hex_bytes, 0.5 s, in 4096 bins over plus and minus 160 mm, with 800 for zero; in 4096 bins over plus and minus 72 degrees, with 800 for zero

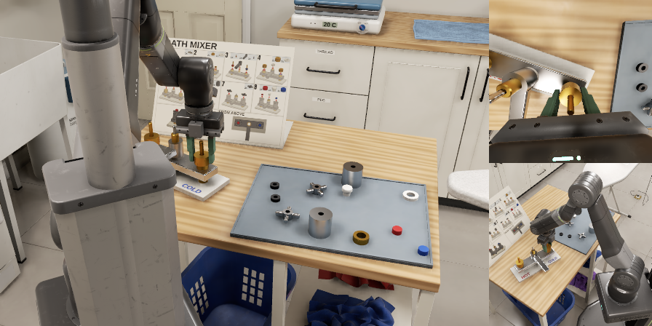R -111 649 1131, 0 100 0, 98 0 -21, 40. Base. Camera 737, 0 51 86, 100 0 0

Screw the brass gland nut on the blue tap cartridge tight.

8018008008007F9E89B02800800800
